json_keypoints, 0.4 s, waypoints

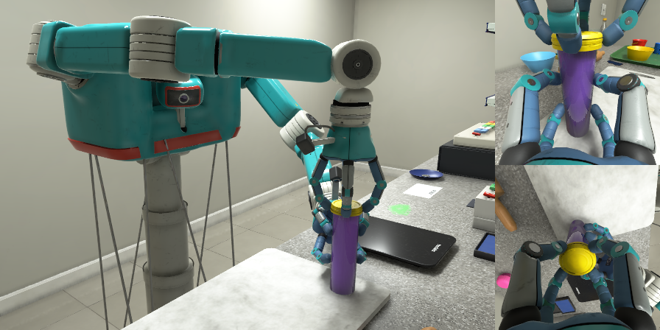R 602 -115 162, 1 0 -100, -46 89 -1, 44, tips 0 -27 123, 28 0 122, 0 30 123, -29 0 123. L 597 -107 89, 60 -80 -3, -55 -45 70, 51, tips 0 32 122, 33 0 122, 0 -33 123, -34 0 122. Camera 885 -689 385, -63 74 -25, 76 64 -1
{"right": {"points": [601.2, -115.1, 281.7, 616.9, -143.5, 161.9, 587.6, -87.1, 161.6], "thumb": [0.0, -27.4, 122.7], "index": [27.7, 0.0, 122.5], "middle": [0.0, 29.6, 122.8], "ring": [-29.3, 0.0, 122.7]}, "left": {"points": [524.9, -10.9, 92.7, 577.4, -122.6, 113.7, 617.0, -90.6, 63.7], "thumb": [0.0, 32.2, 121.8], "index": [33.1, 0.0, 122.5], "middle": [0.0, -32.6, 123.0], "ring": [-33.8, 0.0, 122.0]}}

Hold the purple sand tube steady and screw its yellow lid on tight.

{"right": {"points": [602.5, -116.0, 284.9, 621.6, -146.0, 164.7, 584.0, -84.8, 165.0], "thumb": [0.0, -31.8, 123.1], "index": [32.5, 0.0, 122.8], "middle": [0.0, 34.6, 123.2], "ring": [-34.4, 0.0, 123.1]}, "left": {"points": [524.5, -12.0, 90.7, 576.5, -124.6, 115.0, 620.3, -88.3, 59.4], "thumb": [0.0, 36.8, 122.0], "index": [38.1, 0.0, 122.7], "middle": [0.0, -37.8, 123.1], "ring": [-38.1, 0.0, 122.0]}}
